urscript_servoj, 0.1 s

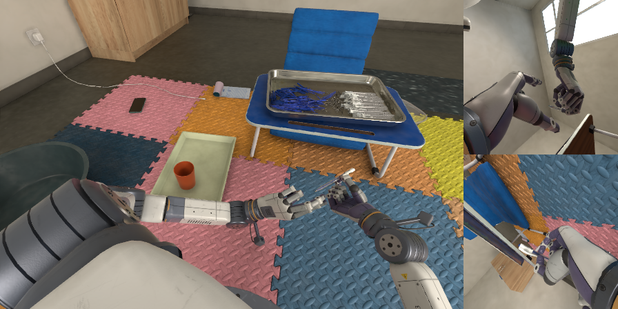R joints 29 16 -45 90 -122 30 -36, 604 90 244, 43 84 33, 28 22 -93, 0, tips 17 36 106, 20 54 109, 6 45 62, -10 43 56, -22 42 51. L joints 11 42 -52 91 25 58 -44, 499 119 225, 91 -36 18, 38 61 -69, 96, tips 21 9 124, 24 -102 126, 6 -107 125, -10 -40 70, -22 -39 64. Torso joints 22. Base. Head 42 46. Camera 110 54 735, 51 47 -72, 67 -74 0
servoj([0.4996, 0.2707, -0.7864, 1.5665, -2.1328, 0.5311, -0.6319]) # right
rq_move(255) # right
set_thumb([0.017, 0.036, 0.106]) # right
set_index([0.020, 0.054, 0.109]) # right
set_middle([0.006, 0.045, 0.062]) # right
set_ring([-0.010, 0.043, 0.056]) # right
set_little([-0.022, 0.042, 0.051]) # right
servoj([0.1958, 0.7317, -0.9051, 1.5826, 0.4374, 1.0168, -0.7648]) # left
rq_move(0) # left
set_thumb([0.021, 0.009, 0.124]) # left
set_index([0.024, -0.102, 0.126]) # left
set_middle([0.006, -0.107, 0.125]) # left
set_ring([-0.010, -0.040, 0.070]) # left
set_little([-0.022, -0.039, 0.064]) # left
set_torso([0.022])
set_base([0.000, 0.000, 0.0000])
set_head([0.7373, 0.8020])

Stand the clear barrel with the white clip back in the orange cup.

set_thumb([0.019, 0.045, 0.101]) # right
set_index([0.021, 0.045, 0.103]) # right
set_middle([0.006, 0.045, 0.063]) # right
servoj([0.1992, 0.7299, -0.9055, 1.5789, 0.4369, 1.0164, -0.7623]) # left
rq_move(33) # left
set_thumb([0.015, -0.004, 0.124]) # left
set_index([0.024, -0.093, 0.126]) # left
set_middle([0.006, -0.094, 0.125]) # left
set_ring([-0.010, -0.040, 0.066]) # left
set_little([-0.021, -0.039, 0.059]) # left
set_base([0.000, 0.000, -0.0005])
